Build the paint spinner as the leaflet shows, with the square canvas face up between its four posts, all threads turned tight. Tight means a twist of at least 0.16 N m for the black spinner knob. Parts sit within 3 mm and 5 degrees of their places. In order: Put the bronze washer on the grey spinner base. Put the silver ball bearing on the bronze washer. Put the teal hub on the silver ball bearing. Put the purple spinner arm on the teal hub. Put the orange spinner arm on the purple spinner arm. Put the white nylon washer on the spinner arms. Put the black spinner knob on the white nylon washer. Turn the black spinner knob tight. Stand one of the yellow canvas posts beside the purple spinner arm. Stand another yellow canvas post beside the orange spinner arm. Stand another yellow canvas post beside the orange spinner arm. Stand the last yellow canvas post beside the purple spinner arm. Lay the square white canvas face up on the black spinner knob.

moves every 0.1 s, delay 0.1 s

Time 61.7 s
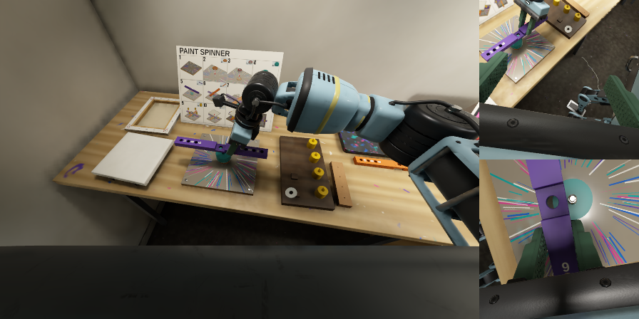C553 R496602339466594505516500599029e583553303 L436522281575558532540499408110e356549233 E500553

R502505512
R501506504
R500507500
R500509500e500501500
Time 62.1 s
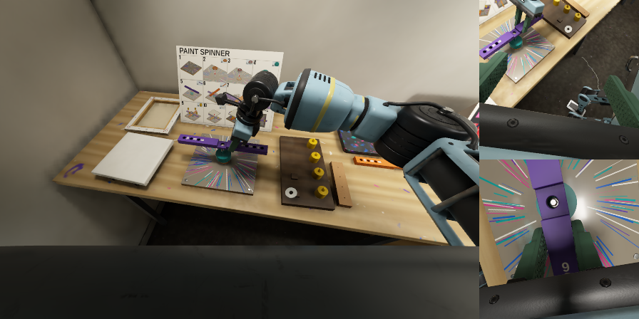C553 R496605342466594505516500599029e582554303 L436522281575558532540499408110e356549233 E500553

R500510500
R500511500
R500512500
R500512500
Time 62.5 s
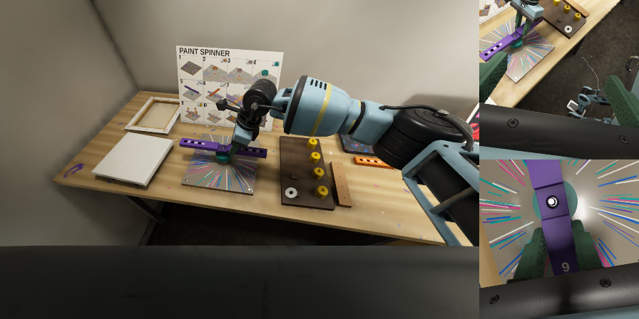C553 R496610342466594505516500599029e582556303 L436522281575558532540499408110e356549233 E500553

R500510500
R500506500
R500502500
hold
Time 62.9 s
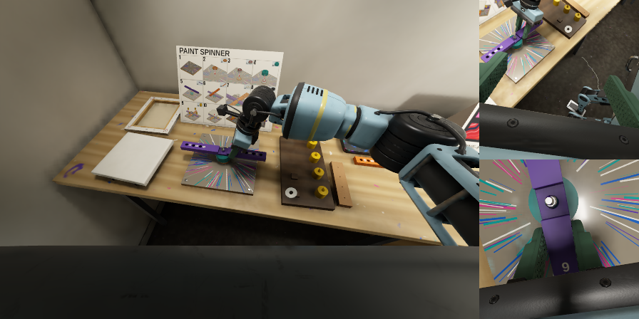C553 R496613342466594505516500599029e582557302 L436522281575558532540499408110e356549233 E500553

hold
R500500500500500500515
hold
hold
hold
